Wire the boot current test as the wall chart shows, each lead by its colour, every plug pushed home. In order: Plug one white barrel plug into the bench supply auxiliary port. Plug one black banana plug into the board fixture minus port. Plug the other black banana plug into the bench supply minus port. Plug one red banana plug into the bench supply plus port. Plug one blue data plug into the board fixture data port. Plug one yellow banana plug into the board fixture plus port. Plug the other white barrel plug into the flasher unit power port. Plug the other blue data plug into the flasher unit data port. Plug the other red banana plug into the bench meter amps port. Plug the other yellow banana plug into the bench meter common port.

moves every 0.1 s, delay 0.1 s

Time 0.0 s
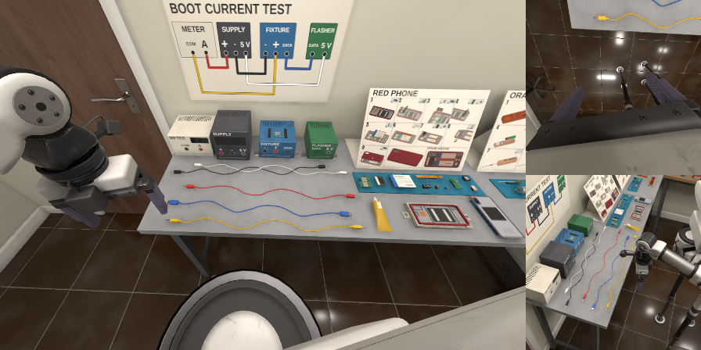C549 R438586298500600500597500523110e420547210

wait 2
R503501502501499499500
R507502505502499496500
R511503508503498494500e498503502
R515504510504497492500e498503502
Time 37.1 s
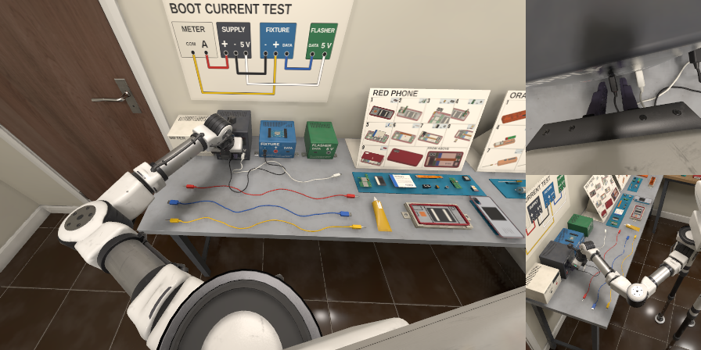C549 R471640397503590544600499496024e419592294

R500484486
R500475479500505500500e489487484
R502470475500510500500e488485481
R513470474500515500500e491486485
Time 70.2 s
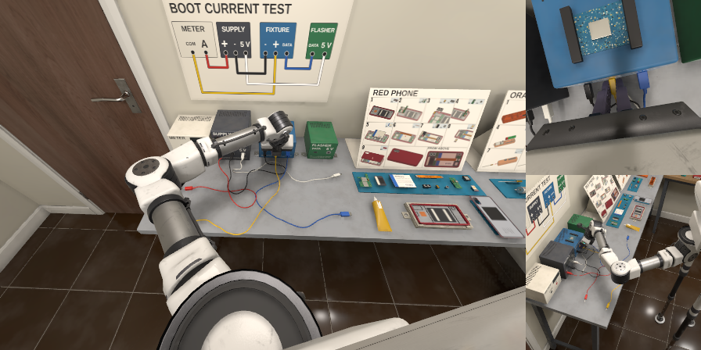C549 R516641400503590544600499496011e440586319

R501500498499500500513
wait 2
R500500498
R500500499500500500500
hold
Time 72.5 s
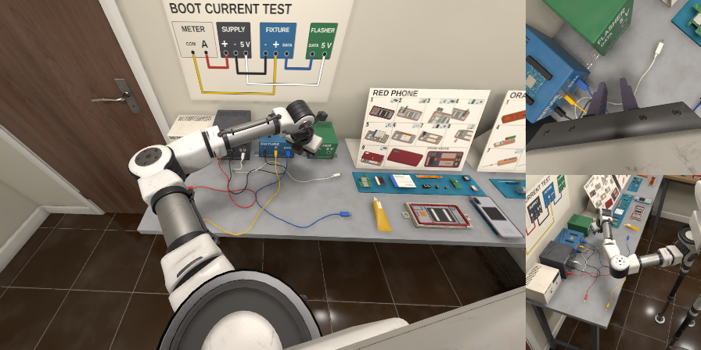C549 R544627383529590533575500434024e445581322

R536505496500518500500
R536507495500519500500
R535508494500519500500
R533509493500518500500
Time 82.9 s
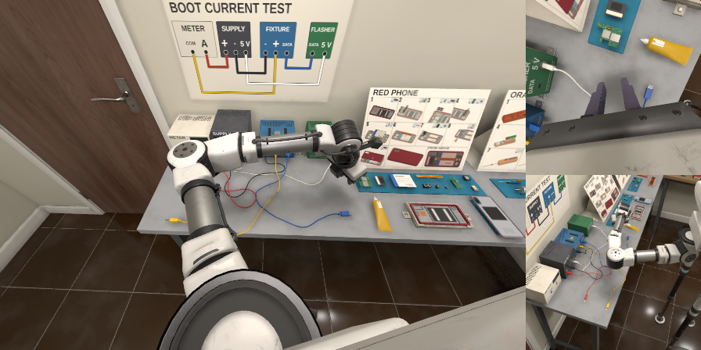C549 R572628354539590519544500410028e459584330

R500507473500520500500
R500509473500520500500
R500510474500519500500
R501510475499519500500
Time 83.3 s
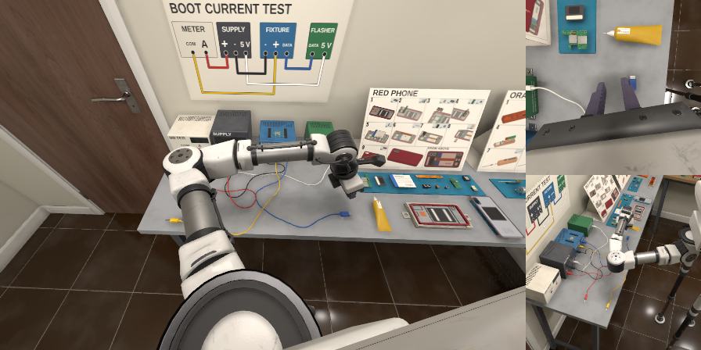C549 R572632342543590507516500401028e456587328

R501509478499517500500
R500506487500510500500
R500502495
R500500500500501500500
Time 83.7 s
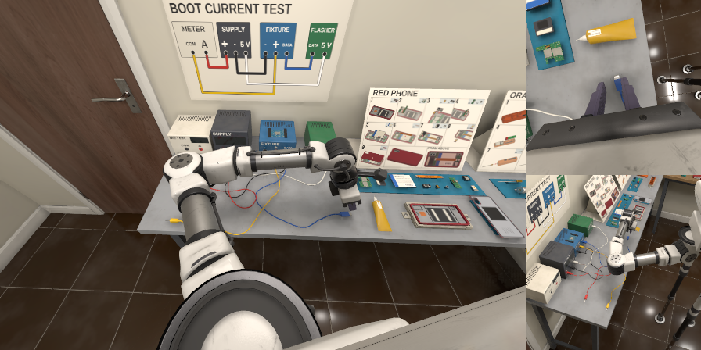C549 R572635335544590499497500400028e455591328

Re501495501
hold
hold
R499510498500498500500
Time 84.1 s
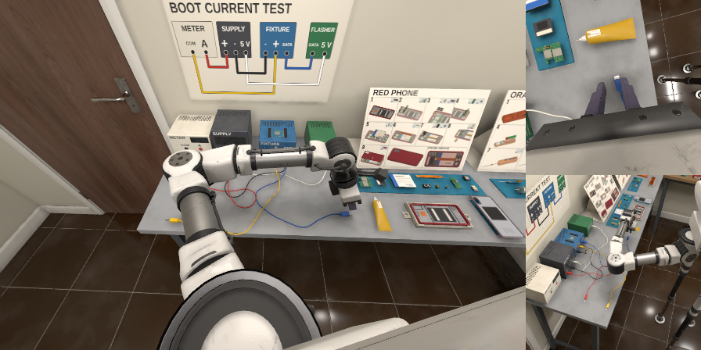C549 R572635335544590499496500400028e455589328

R498520497499496500500
R498525497499495500500
R498524498500495499500
R499521498500497499500
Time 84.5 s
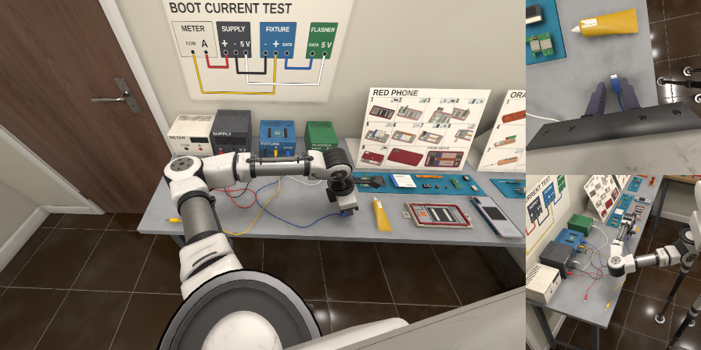C549 R571643334544590500502499400028e454593327

R499516499
R500509499
hold
R500500500
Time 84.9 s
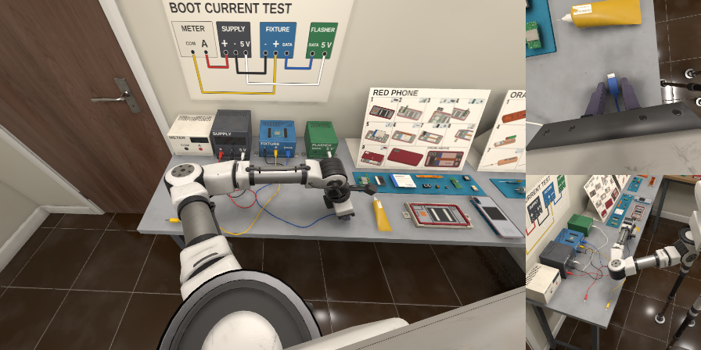C549 R571648333545589501504499400028e453597325

hold
R500500500500500500472
hold
hold
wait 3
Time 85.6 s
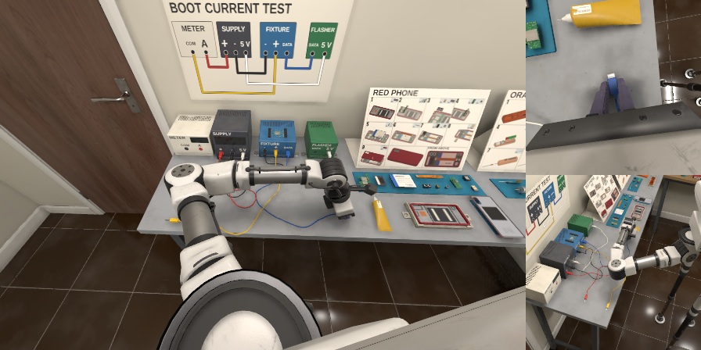C549 R571648333545589501504499400015e453597325

hold
hold
R500491501500498501500
R499481501500495500500e500488502
R499475504500489500500e499483503
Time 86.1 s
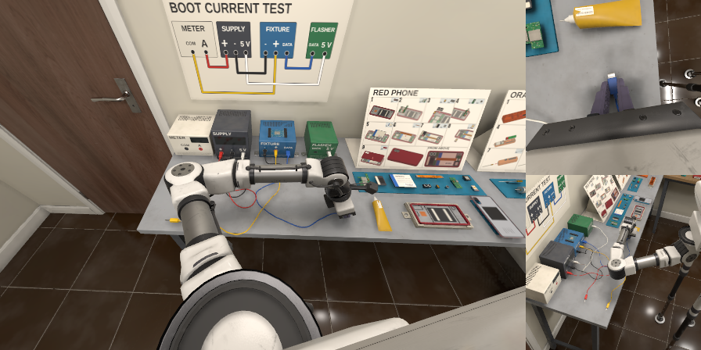C549 R571646333544590502506499400015e453597326

R497475509500484500500e499486502
R496478516500481500500e500489502
R494482521500481500500e498491501
R492488525501481500500e500491501
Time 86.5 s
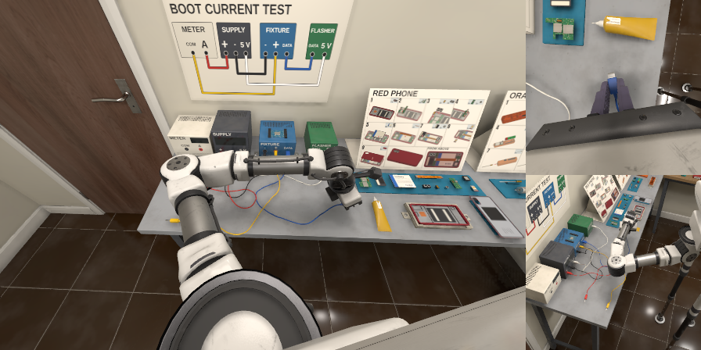C549 R570637338543590512529499404015e453591327

R491493528501480500500
R490497529500480500500
R490499529500481500500
R490501528501481500500
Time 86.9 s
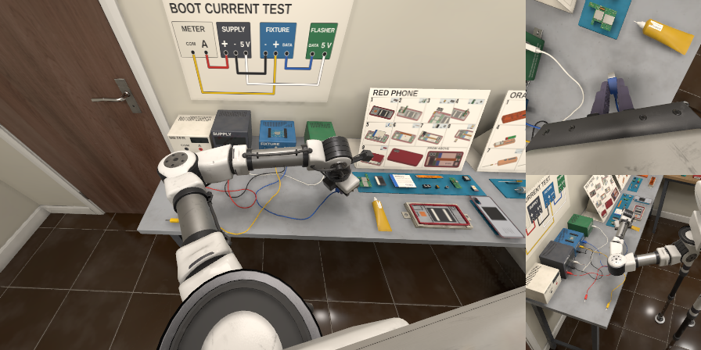C549 R566634350537590523555499416015e453589327

R490501528501481500500
R490501528500480500500e505495503
R490500528500480500500
R489501528501481501500
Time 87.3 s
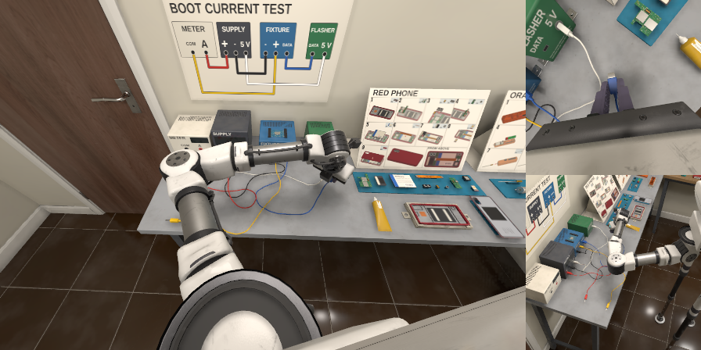C549 R562634362529590533576499435015e454588327

R489501528501481500500
R490502528501481500500
R491503528500480500500
R492505527500480500500e513498506
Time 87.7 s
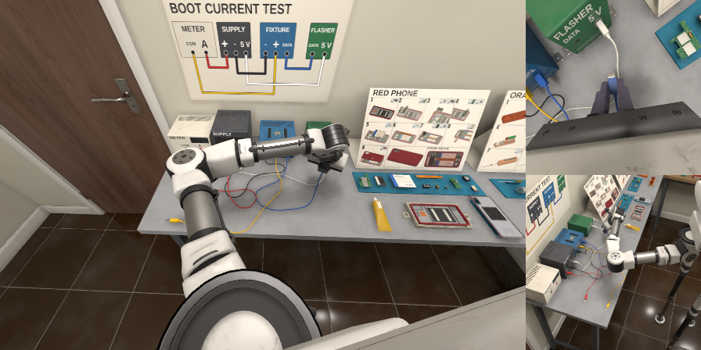C549 R557635376517590541593500463015e458589330

R494507526500481500500
R495510526501481501500
R498511525501482501500
R499508523501488500500
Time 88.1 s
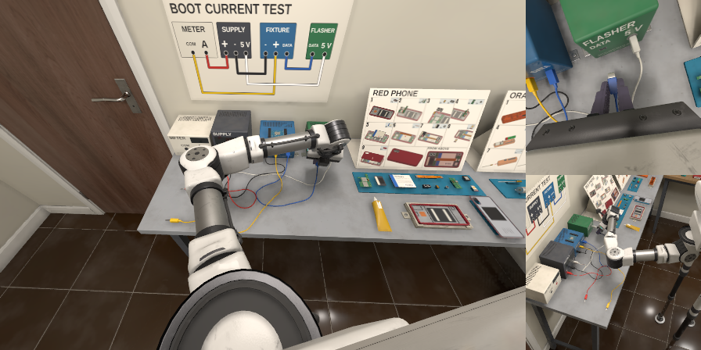C549 R555639386506590544599500487015e463589332

R500504519500494500500
R500501512
hold
hold
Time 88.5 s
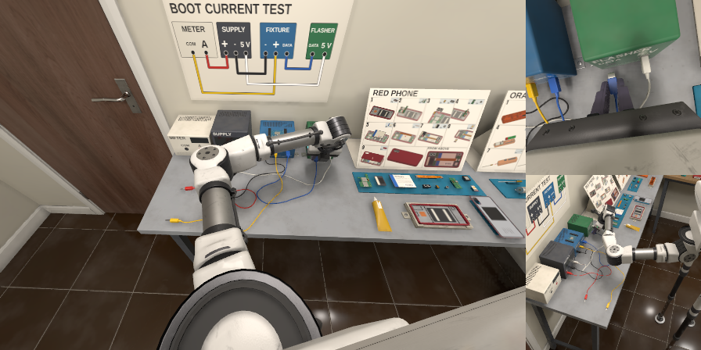C549 R555640392502590544600500496015e468590333

hold
R502500503500500499500
R504500507500499498500
R503500508e503498501
R501500506500500499500e502497501
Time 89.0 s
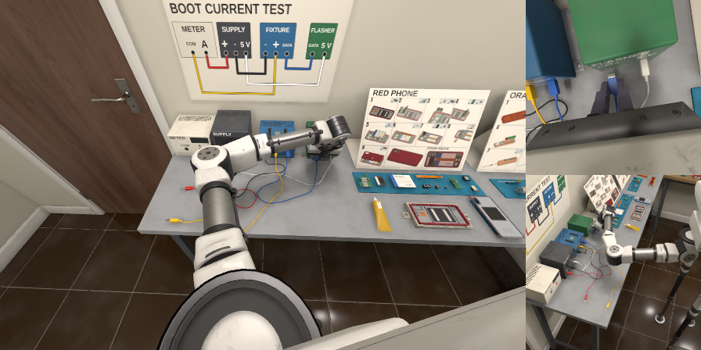C549 R556640394503590544600499496015e469590334

R500499505
R500500505
R500500506
R500500506
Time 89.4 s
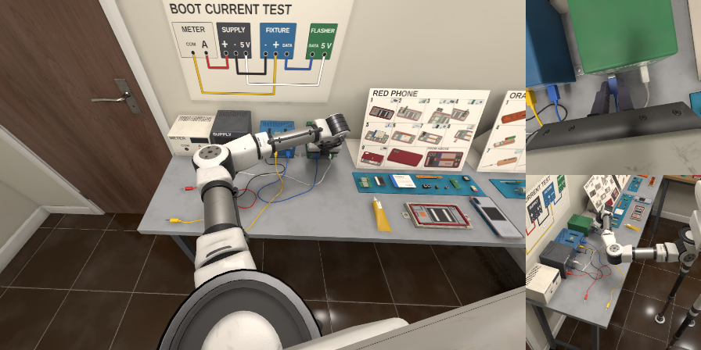C549 R556641396503590544600498496015e470590334

R500500506
hold
hold
R500500506
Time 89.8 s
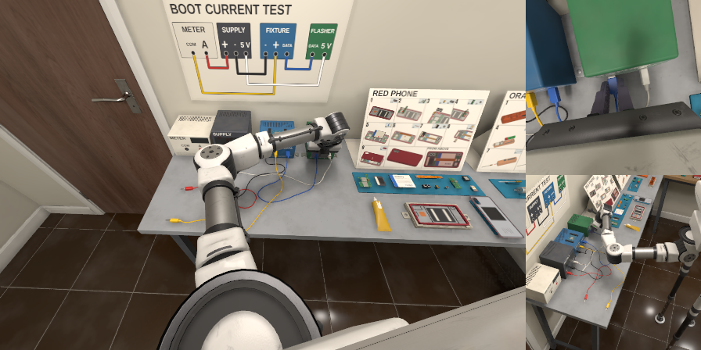C549 R557641397503590543600498496015e471590334

R500500508
R500500509
R500501510
hold
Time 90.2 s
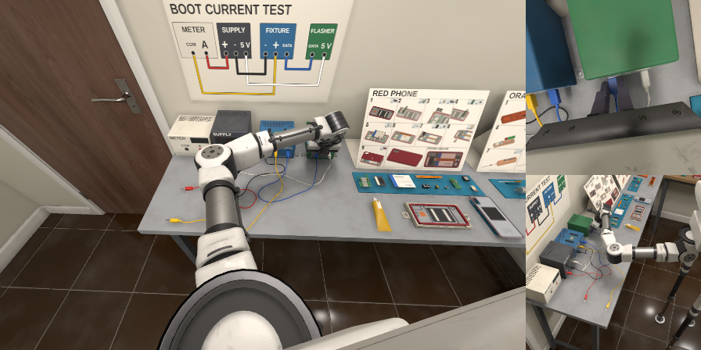C549 R557641398503590543600498496015e471590334

hold
R500500502
R499500499
R499500498
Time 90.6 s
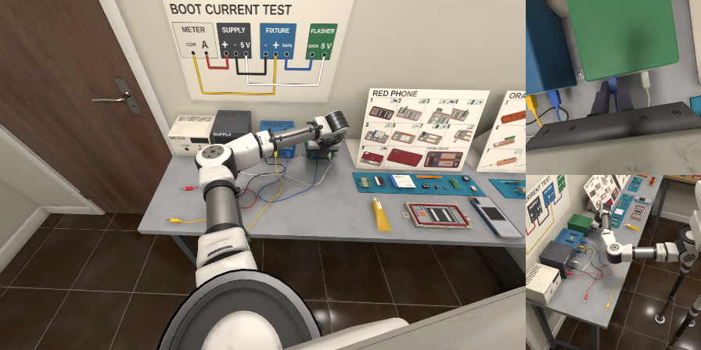C549 R557641398503590543600498496015e471590334

hold
R500500498
hold
R499500498499500501513
hold
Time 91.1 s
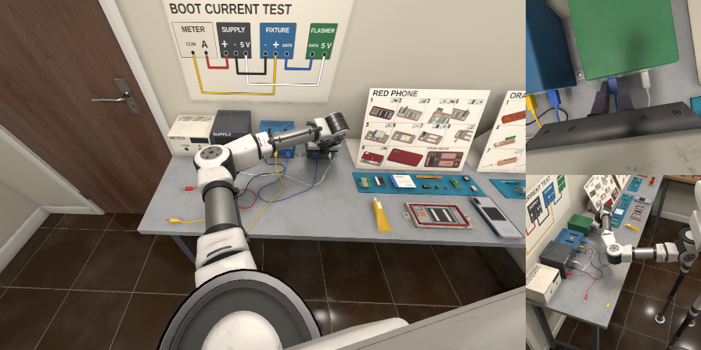C549 R557641398504589544600498496015e471590334

hold
hold
hold
R500500499500500500500
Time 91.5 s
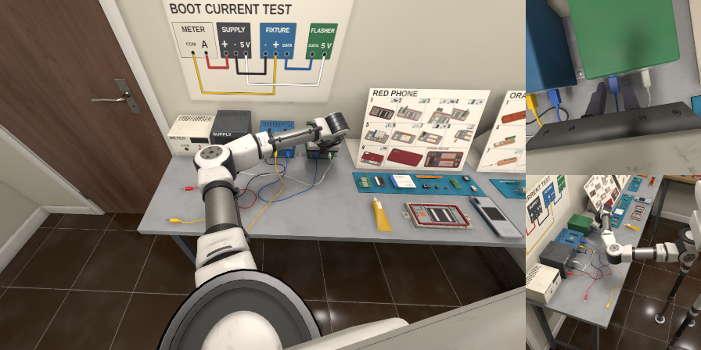C549 R556641397503590544600499496028e471590334

hold
hold
hold
R500492492
R500484483500499500496e493491499
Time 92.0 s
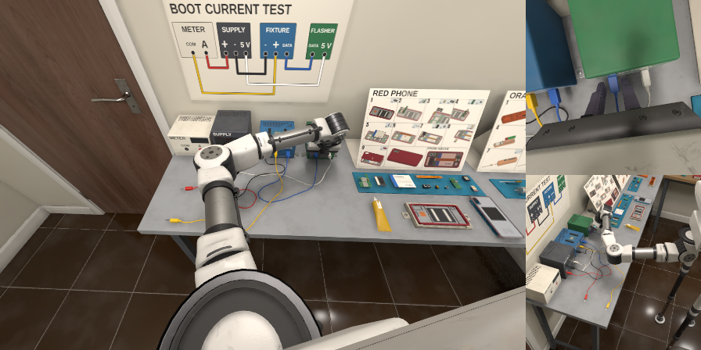C549 R556641397503590544600499496028e470590334

R499475475500494500500e495487500
R495472469500488500500e495485500
R486471466500484500500
R474475467500481500500
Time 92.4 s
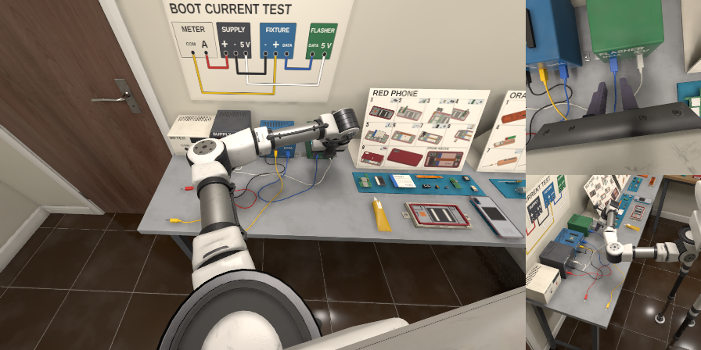C549 R555630386498590545600498507024e468585334

R460484476499480500500
R450494485499480501500e469488488
R445501491499480501500e465479485
R444503493500479501500e465471482
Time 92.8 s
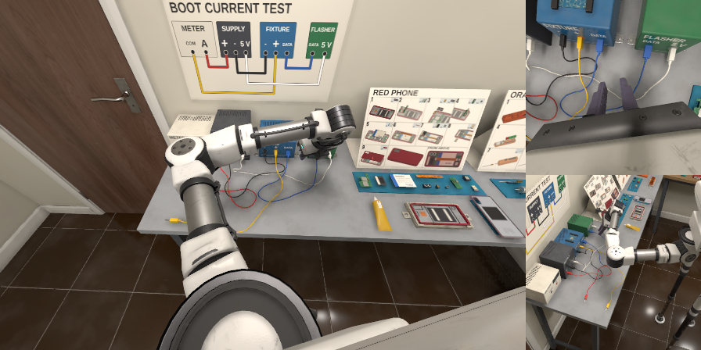C549 R537624377486590542594498535024e459581330

R444503493500479500500e465482480
R444504493499480500500e467492479
R444503493499480500500e470485478
R445504493499480501500e471485477
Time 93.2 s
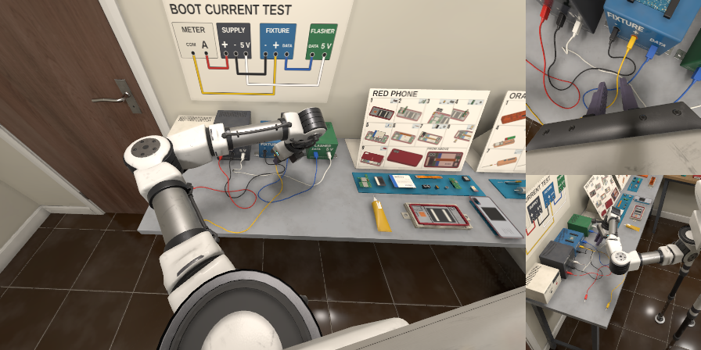C549 R514626374475590536579498561024e444574322

R445503493500480501500e474491477
R445503493500480500500e475488475
R445503493500481500500e477483474
R446502492499481500500e479488475
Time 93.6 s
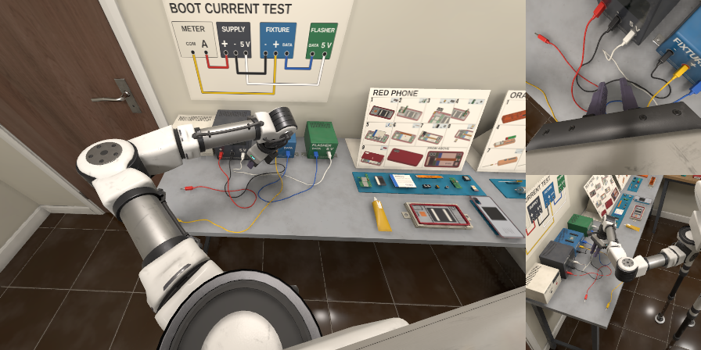C549 R490627372465590527558499581024e432568312

R446503492499480500500e480497476
R446504493500480501500e481500476
R446504492500480501500e482502476
R447503492500480500500e484503477
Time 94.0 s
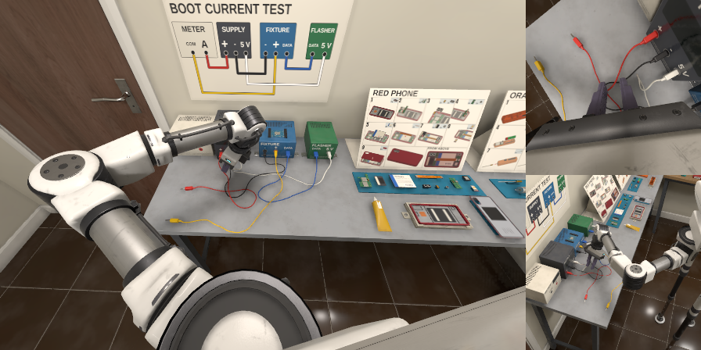C549 R467628369459590515533499594024e424566301

R447504492500481500500e485503477
R449507491500481500500e487504479
R454509490500482500500e489507482
R461511491500484500500e492506486
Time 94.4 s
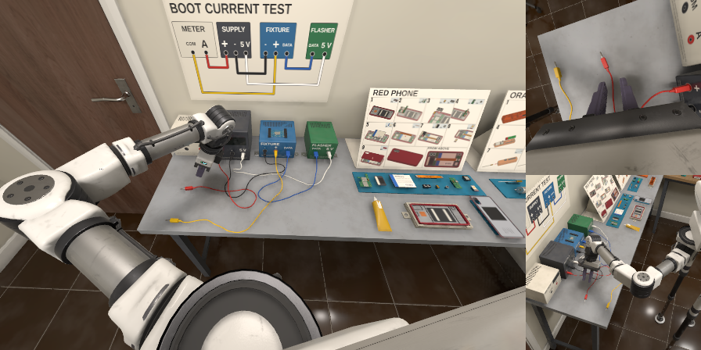C549 R445631365457590502504499600024e417567291

R469511492499488501500
R477510493500491501500
R487506496500495500500
hold
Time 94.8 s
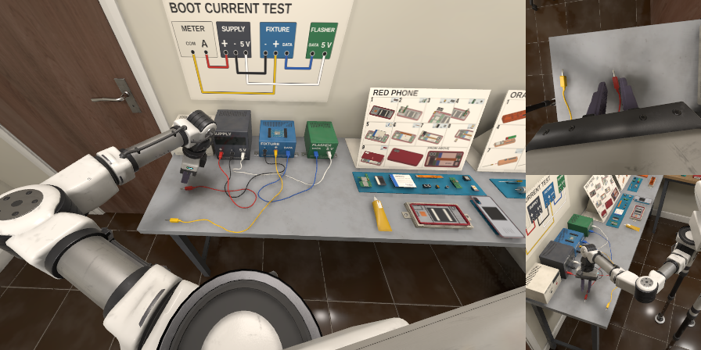C549 R433635362456590495488500599024e414570286

hold
hold
hold
R500510500
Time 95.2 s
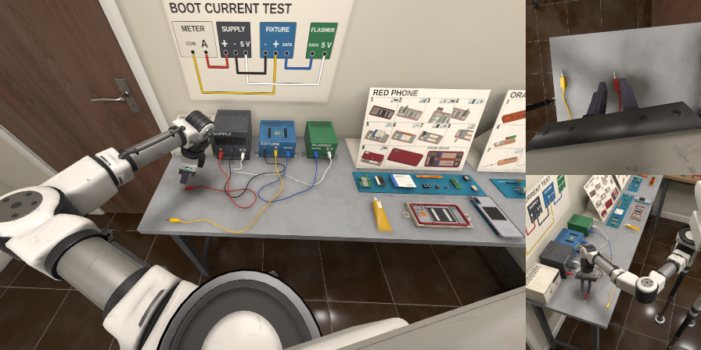C549 R432635362457590494487500599024e414570286

R500521500501500500500
R501526500
R501525500501500499500e500510501
R500521500e500509501
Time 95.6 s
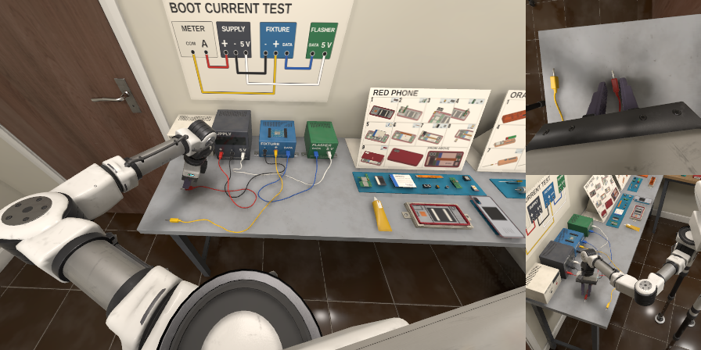C549 R433643362457590495487499599024e414574286

R500516500e500509501
R500509500e499505502
hold
hold
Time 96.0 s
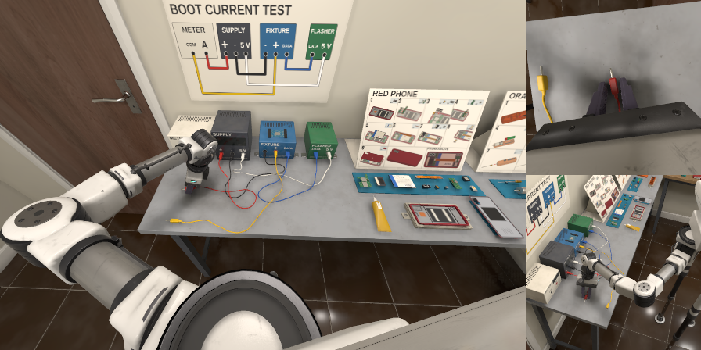C549 R433650362457590495487499599024e414578286

hold
R500500500500500500476
hold
hold
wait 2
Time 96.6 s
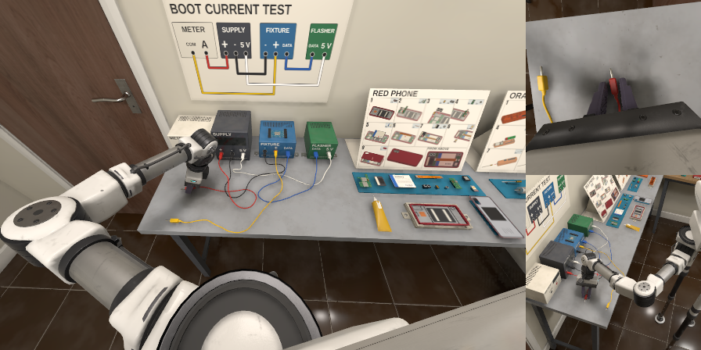C549 R433650362457590495487499599015e414578286

hold
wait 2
R500492500500501500500
R500484501500504500500
R500482502500510500500
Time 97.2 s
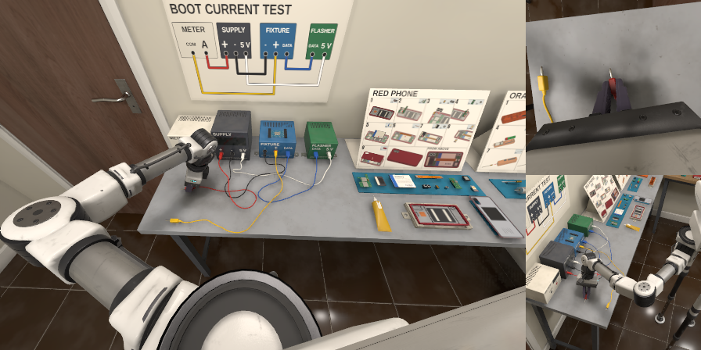C549 R433647362457590496488499599011e414576285

R500485503500516500500
R499487504500519500500e496488489
R500487504500519500500e497487490
R500487506500519500500e497489490
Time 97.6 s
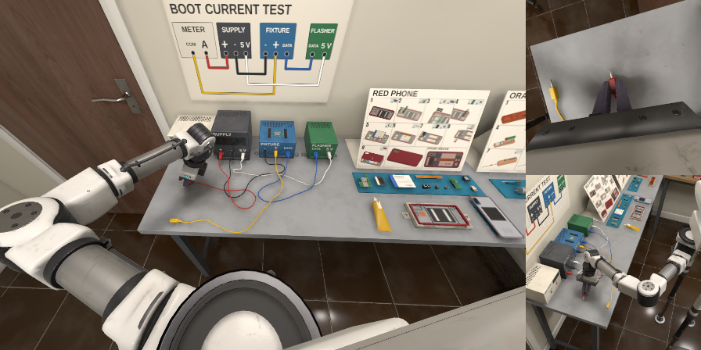C549 R433642364457590505508499600011e412573282

R500488508500519500500e498492492
R500490510500519500500e498492492
R500491512500519500500
R501494514500519500500
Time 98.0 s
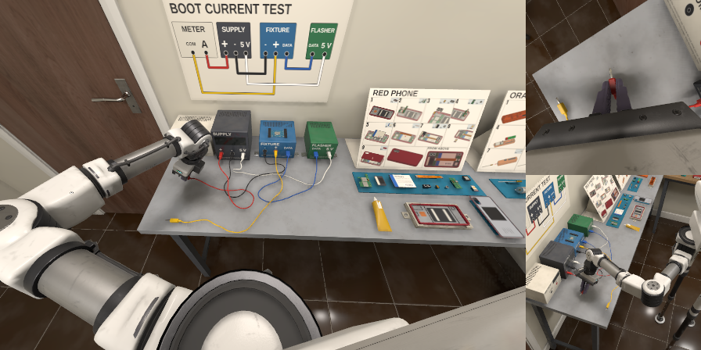C549 R433636367460590516536499593011e411568278

R500496515500519500500
R500499515500519500500
R500500515500519500500e499500497
R501501515500519500500e500499499
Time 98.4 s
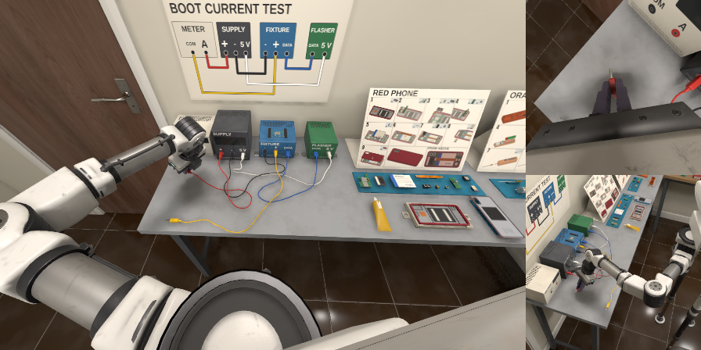C549 R433634373466590527560499580011e411568277

R501502515500519500500
R501503515500519500500
R502503515500519500500
R502503514500519500500
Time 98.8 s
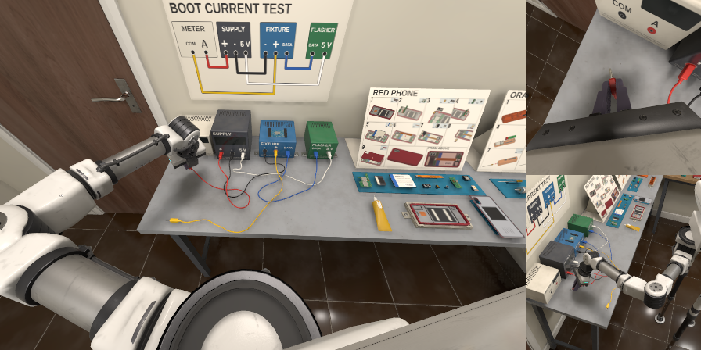C549 R433635379475590535580499560011e410569276

R502503514500519500500e500503501
R501505513500519500500
R502506513500519500500
R502507513501519500500
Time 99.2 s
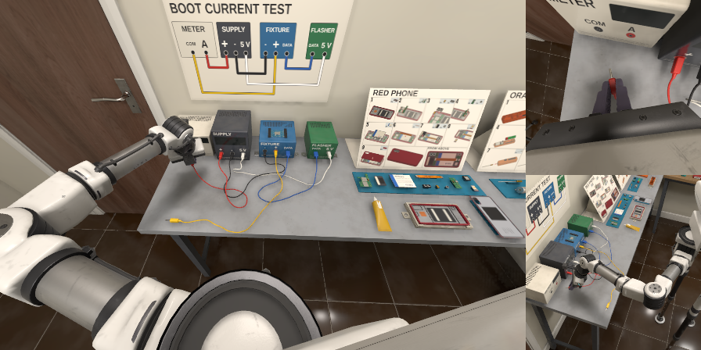C549 R434637385485590541594500535011e410571276

R503506513501519500500
R503506512500519500500e500507506
R502504513500518501500
R501503515500513501500
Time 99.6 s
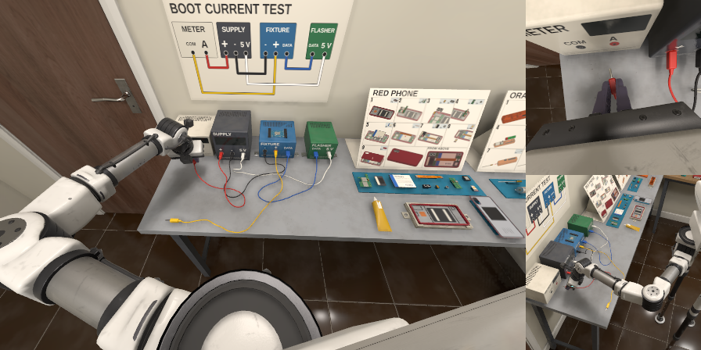C549 R436640391497590544600500508011e411576278

R502503516500506500500
R501501511
hold
hold
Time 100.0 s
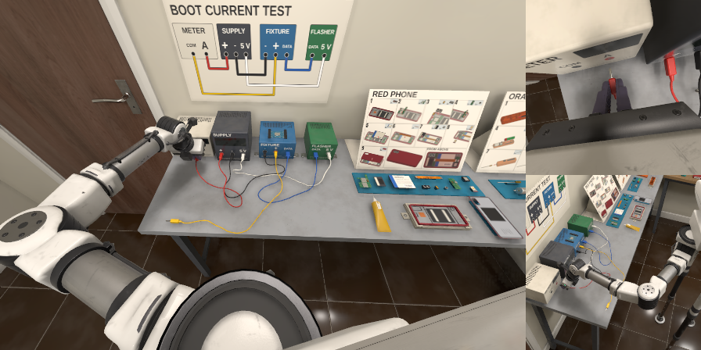C549 R436642396502590544600500496011e412579282

hold
R502500503500500499500
R504500507
R503500508500500499500
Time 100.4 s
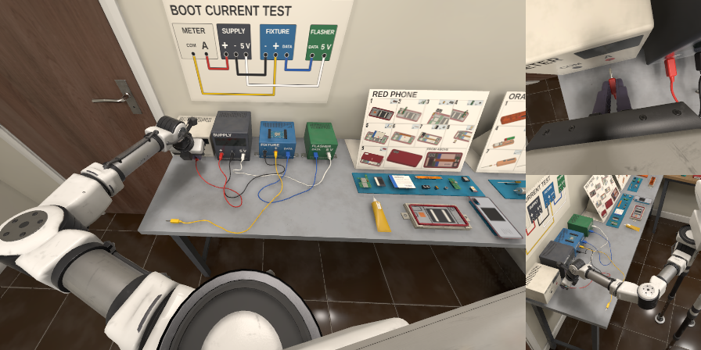C549 R436642397502590544600500496011e412579283

R501500507
R500500505
R500500504
R500500505
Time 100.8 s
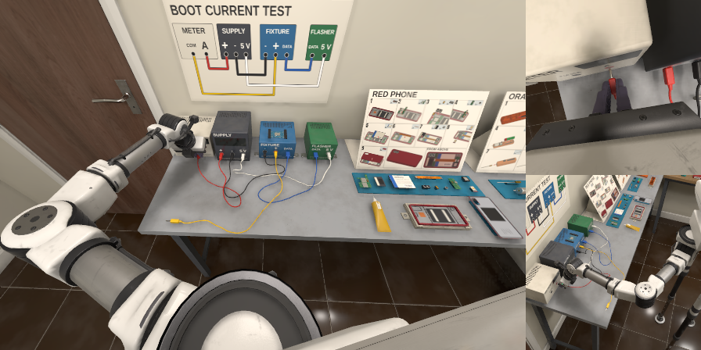C549 R437642400503590544600499496011e414580285

R500499505
R500500503
R500500502501500500500
hold
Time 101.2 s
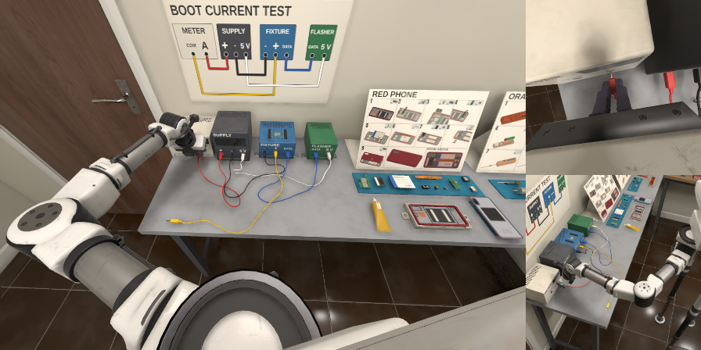C549 R437642401503590543600499496011e414580287

hold
R500500504
R500500506
R500500508
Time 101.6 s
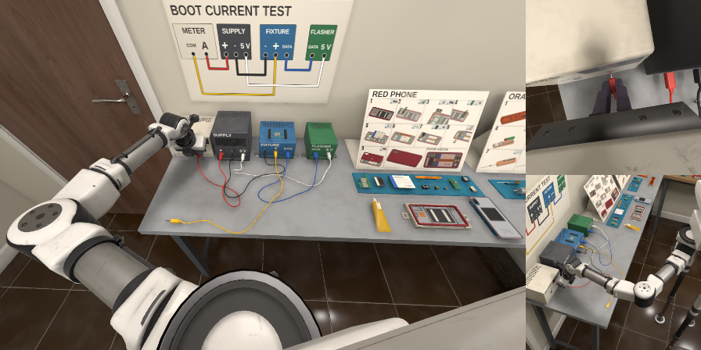C549 R437642402503590544600499496011e414580287

R500500508
R500500509
R500500510
R500500509
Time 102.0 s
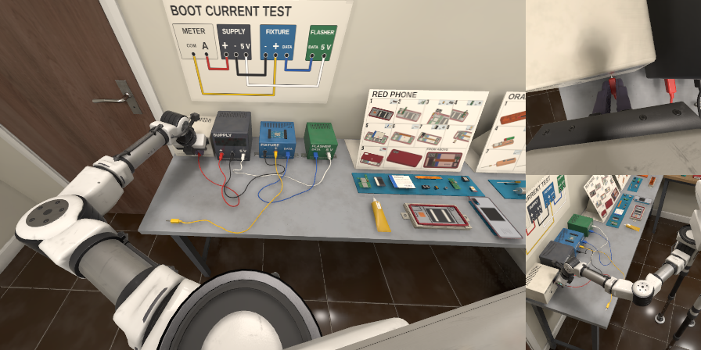C549 R437642404503590543600499496011e415581289

hold
hold
R500500502
R500500498
